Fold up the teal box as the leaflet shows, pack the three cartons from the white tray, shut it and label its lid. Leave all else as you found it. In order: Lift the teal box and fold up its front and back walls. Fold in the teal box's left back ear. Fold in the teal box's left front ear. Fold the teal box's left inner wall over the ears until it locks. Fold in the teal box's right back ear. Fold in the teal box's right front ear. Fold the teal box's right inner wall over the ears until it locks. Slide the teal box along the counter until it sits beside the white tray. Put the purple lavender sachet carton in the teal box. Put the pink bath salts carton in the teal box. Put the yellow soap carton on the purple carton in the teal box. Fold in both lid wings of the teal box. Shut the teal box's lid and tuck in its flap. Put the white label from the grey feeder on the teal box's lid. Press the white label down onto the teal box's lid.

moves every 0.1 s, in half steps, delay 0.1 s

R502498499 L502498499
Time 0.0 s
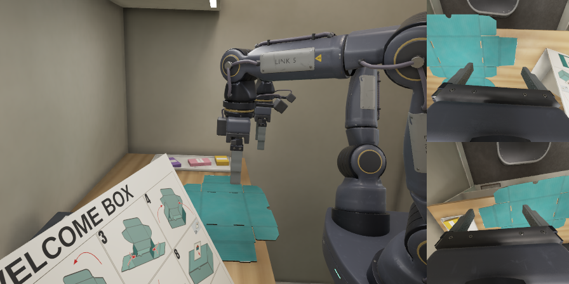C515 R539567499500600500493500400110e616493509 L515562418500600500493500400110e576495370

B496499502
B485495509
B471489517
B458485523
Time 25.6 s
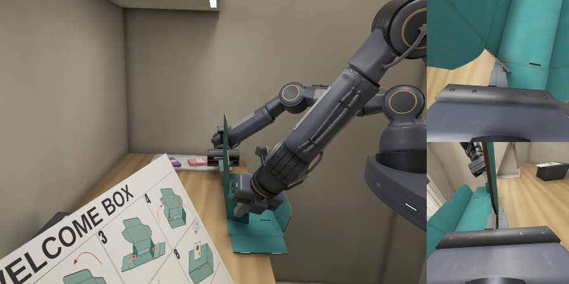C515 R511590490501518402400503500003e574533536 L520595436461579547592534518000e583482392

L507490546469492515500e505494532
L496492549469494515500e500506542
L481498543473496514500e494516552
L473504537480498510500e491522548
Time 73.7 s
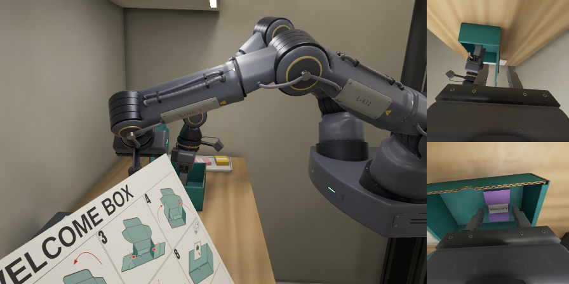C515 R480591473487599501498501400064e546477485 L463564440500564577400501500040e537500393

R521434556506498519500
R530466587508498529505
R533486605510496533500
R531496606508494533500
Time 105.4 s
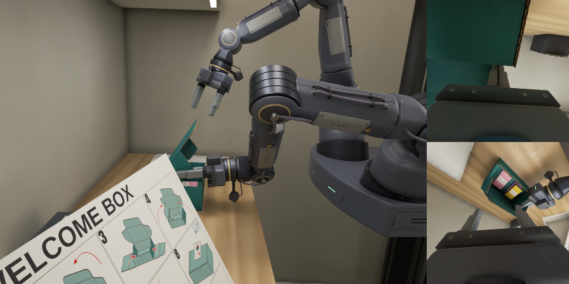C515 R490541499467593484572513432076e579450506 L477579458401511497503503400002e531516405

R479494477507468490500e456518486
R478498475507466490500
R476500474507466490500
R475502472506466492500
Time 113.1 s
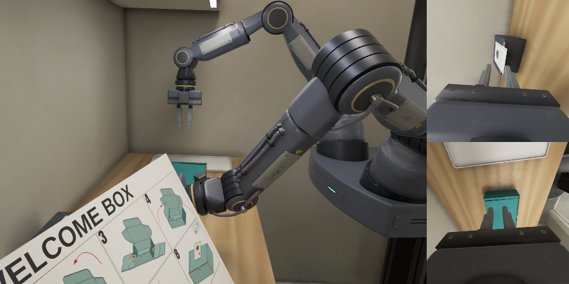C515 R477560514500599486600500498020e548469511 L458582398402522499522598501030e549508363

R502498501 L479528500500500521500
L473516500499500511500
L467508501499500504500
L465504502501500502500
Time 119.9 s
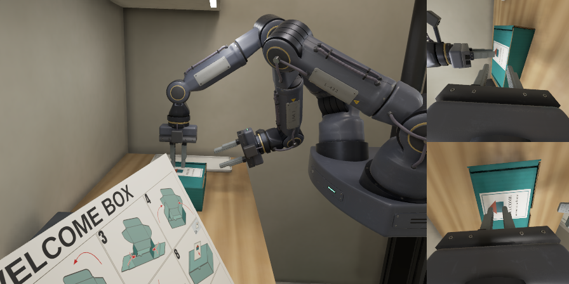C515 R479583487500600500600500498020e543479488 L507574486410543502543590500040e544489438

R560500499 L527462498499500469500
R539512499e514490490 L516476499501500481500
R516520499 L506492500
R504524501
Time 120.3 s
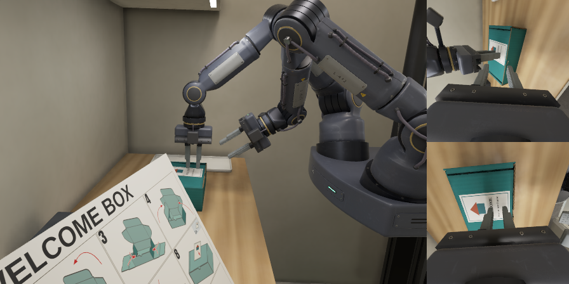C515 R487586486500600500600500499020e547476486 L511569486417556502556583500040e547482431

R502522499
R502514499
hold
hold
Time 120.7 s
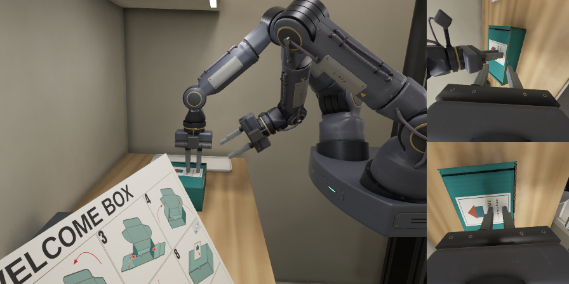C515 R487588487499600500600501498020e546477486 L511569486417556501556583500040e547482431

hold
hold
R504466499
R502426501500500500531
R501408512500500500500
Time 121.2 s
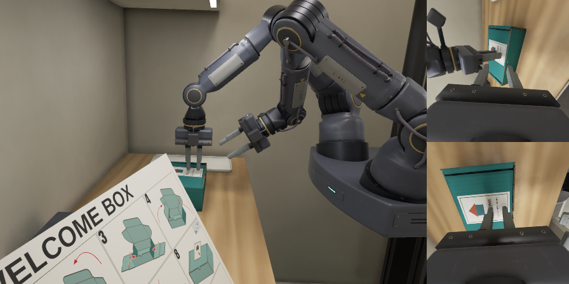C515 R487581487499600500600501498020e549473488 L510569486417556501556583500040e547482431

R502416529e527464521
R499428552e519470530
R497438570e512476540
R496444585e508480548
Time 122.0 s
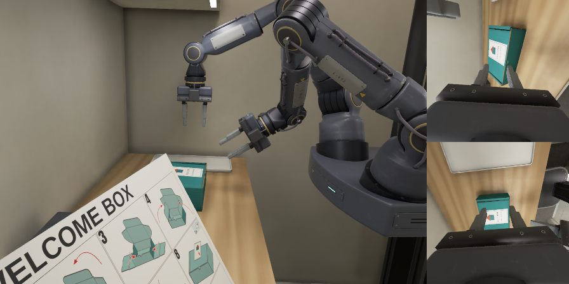C515 R485554516500600500600500499051e556462505 L510569486417556501556583500040e547482431

R500488523
hold
R501498498
hold
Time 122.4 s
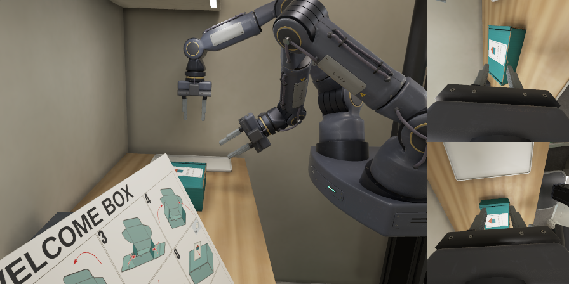C515 R485553519500600500600500499051e556462506 L510569486417556501556583500040e547482431

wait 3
R503498497
hold
R503498497
hold
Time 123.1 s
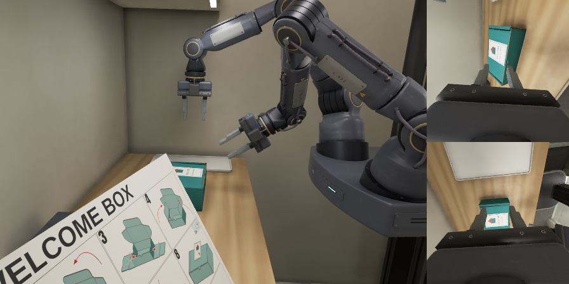C515 R485553519500600500600500498051e556462506 L510569486417556501556583500040e547482431

hold
hold
hold
hold
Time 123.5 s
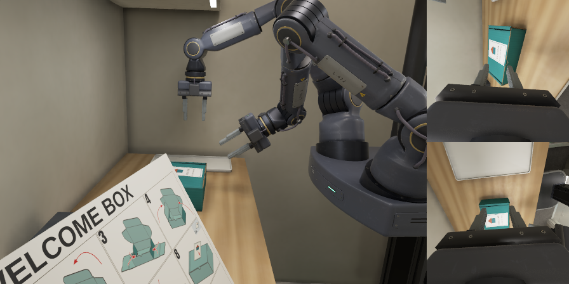C515 R485553519500600500600500498051e556462506 L510569486417556501556583500040e547482431

hold
hold
hold
hold
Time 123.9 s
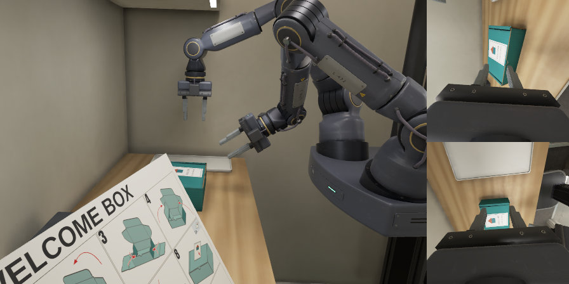C515 R485553519500600500600500499051e556462506 L510569486417556501556583500040e547482431

done
